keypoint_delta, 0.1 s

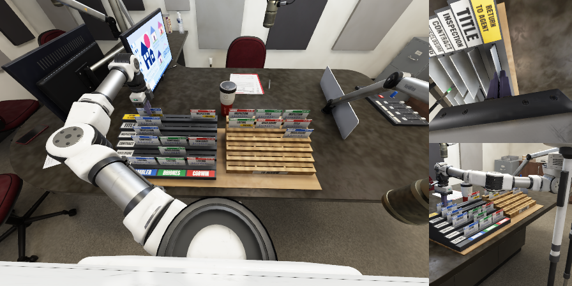R -319 461 552, 0 100 0, 3 0 100, 1. Base. Head 2 52. Camera 634, 0 79 61, 100 0 0

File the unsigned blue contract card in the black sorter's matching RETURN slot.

R501502500497500475499500525 B500500500
